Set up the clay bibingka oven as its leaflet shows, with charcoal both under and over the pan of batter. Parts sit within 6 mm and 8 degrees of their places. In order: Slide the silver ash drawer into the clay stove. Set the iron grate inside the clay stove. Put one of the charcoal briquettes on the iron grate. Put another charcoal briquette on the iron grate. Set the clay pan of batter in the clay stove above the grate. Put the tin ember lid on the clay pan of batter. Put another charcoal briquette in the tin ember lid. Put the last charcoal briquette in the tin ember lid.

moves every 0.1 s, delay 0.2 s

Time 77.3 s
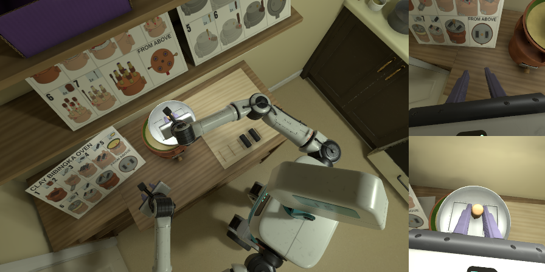C572 R458741352468576557587499550027e548702343 L438763276459587529557499582042e472718183

R488505495
R495503498
hold
R500500499
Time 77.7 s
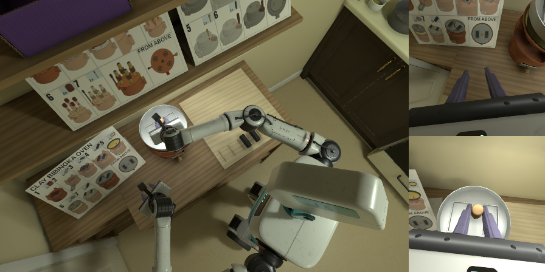C572 R452743349467575557586500550027e544703335 L438763276459587529557499582042e472718183

hold
hold
hold
R501504500
R500510501499500500500
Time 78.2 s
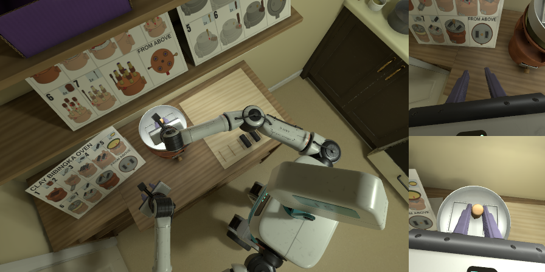C572 R451743349467575557586500551027e544704336 L438763276459587529557499582042e472718183

R500511501
R501508501
R501504500
hold
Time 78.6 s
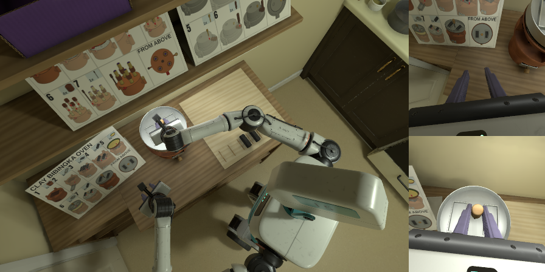C572 R451747349467576556586500551027e544706337 L438763276459587529557499582042e472718183

R500499499
hold
R500500499499500500540
R500500499499500500540
R500500499499500500540
R500500499499500500540
